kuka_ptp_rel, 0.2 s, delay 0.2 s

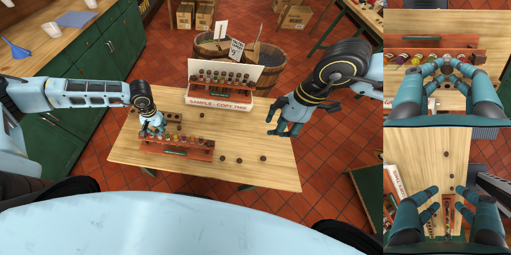R joints 119 63 -113 126 -78 85 61, 384 -221 312, 0 0 -100, -100 2 0, 30, tips 19 -23 131, 19 23 131, -19 23 131, -19 -23 131. L joints 89 59 -111 120 -101 72 154, 390 211 158, 0 0 -100, 0 100 0, 7, tips 18 12 131, 19 -12 131, -19 -11 131, -19 12 131. Torso joints 803. Base. Head 9 59. Camera 120 11 686, 50 8 -86, 16 -99 0

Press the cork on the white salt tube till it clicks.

R: PTP_REL {A1 0.03, A2 0.03, A3 0.01, A4 0.09, A5 0.00, A6 0.02, A7 0.06}
R: GRIP(29.6)
L: PTP_REL {A1 -0.57, A2 -0.39, A3 -0.03, A4 -0.65, A5 -0.35, A6 -0.41, A7 -0.13}
L: GRIP(0.0)
L: SET_thumb({thumb_x 0.0, thumb_y -1.0, thumb_z 0.0})
L: SET_index({index_x 0.0, index_y 1.0, index_z 0.0})
L: SET_middle({middle_x 0.0, middle_y 1.3, middle_z 0.0})
L: SET_ring({ring_x 0.0, ring_y -2.4, ring_z 0.0})
